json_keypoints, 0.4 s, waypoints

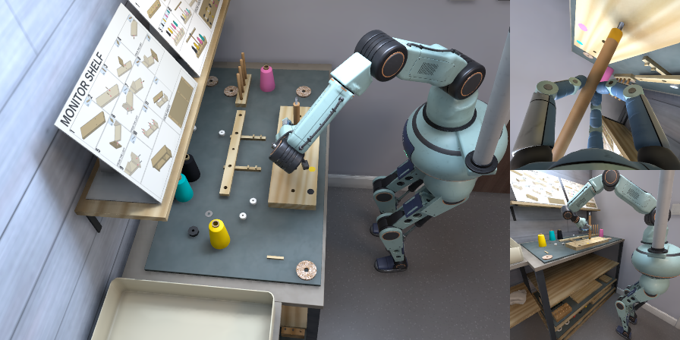R 470 110 1010, -7 -86 -51, 100 -8 -2, 11, tips 0 -22 146, 6 7 142, -7 6 142. Base. Camera 463 1076 2053, 9 -61 -79, -100 -6 -8
{"arm": {"points": [479.0, 212.3, 1071.5, 454.8, 110.9, 1010.2, 485.4, 108.5, 1009.6], "thumb": [0.0, -22.0, 146.2], "index": [5.7, 6.5, 141.9], "middle": [-7.0, 6.2, 142.5]}, "base": [0.0, 0.0, 0.000]}

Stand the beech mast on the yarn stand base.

{"arm": {"points": [478.5, 213.0, 1061.3, 453.9, 111.6, 1000.0, 485.3, 109.3, 999.4], "thumb": [0.0, 11.9, 124.3], "index": [4.6, -14.6, 134.7], "middle": [0.8, -15.5, 131.3]}}
